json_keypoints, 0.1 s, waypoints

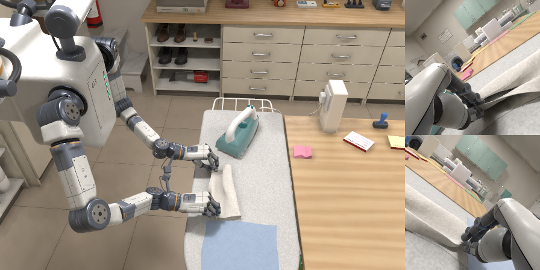R 465 -133 911, 62 4 -78, 78 7 62, 0, tips 13 38 125, 24 49 125, 6 49 126, -10 43 56, -22 42 51. L 447 71 911, 61 5 -79, -79 -8 -61, 0, tips 16 -36 125, 24 -48 125, 7 -49 126, -10 -43 56, -22 -42 51. Camera 507 -838 1875, -9 75 -66, 100 10 -2
{"right": {"points": [390.3, -138.0, 1005.2, 456.9, -133.5, 904.9, 472.5, -132.1, 917.4], "thumb": [13.3, 38.3, 125.3], "index": [23.7, 49.3, 125.4], "middle": [6.0, 49.5, 126.2], "ring": [-10.1, 42.9, 56.0], "little": [-22.1, 41.9, 50.8]}, "left": {"points": [374.6, 64.9, 1006.7, 439.3, 69.9, 905.4, 455.1, 71.6, 917.5], "thumb": [15.8, -36.4, 125.3], "index": [24.5, -47.7, 124.9], "middle": [6.9, -48.7, 126.2], "ring": [-10.3, -43.2, 56.1], "little": [-22.0, -42.1, 50.8]}}

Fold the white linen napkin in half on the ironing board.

{"right": {"points": [387.2, -135.6, 999.8, 453.8, -131.3, 899.6, 469.4, -129.9, 912.0], "thumb": [16.3, 54.9, 119.7], "index": [22.0, 42.8, 123.0], "middle": [5.6, 41.9, 122.3], "ring": [-10.2, 42.3, 55.8], "little": [-21.3, 40.9, 51.9]}, "left": {"points": [372.2, 67.2, 1001.4, 436.8, 72.3, 900.0, 452.6, 73.9, 912.1], "thumb": [16.5, -52.3, 119.8], "index": [22.0, -42.3, 122.9], "middle": [5.9, -40.3, 122.2], "ring": [-10.4, -43.4, 56.0], "little": [-21.3, -41.1, 52.0]}}
